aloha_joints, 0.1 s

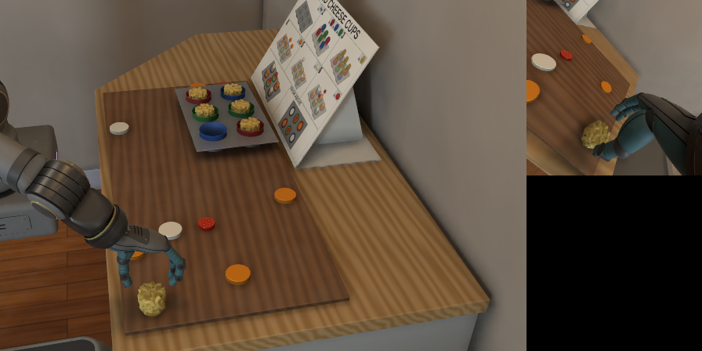R joints 121 51 72 104 -25 38 -47, 322 -365 75, 0 0 -100, 100 -5 0, 54, tips 12 6 105, 18 72 105, 3 73 106. Torso joints 532. Base. Camera 286 -1123 788, 22 79 -57, 97 -25 3
[2.120, 0.889, 1.263, 1.808, -0.430, 0.664, -0.817, 0.67, 0.012, 0.006, 0.105, 0.018, 0.072, 0.105, 0.003, 0.073, 0.106, 0.532, 0.000, 0.000, 0.000]

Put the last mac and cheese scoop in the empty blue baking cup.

[2.104, 0.910, 1.228, 1.826, -0.447, 0.623, -0.823, 0.67, 0.012, 0.006, 0.105, 0.018, 0.073, 0.105, 0.003, 0.073, 0.106, 0.532, 0.000, 0.000, 0.000]
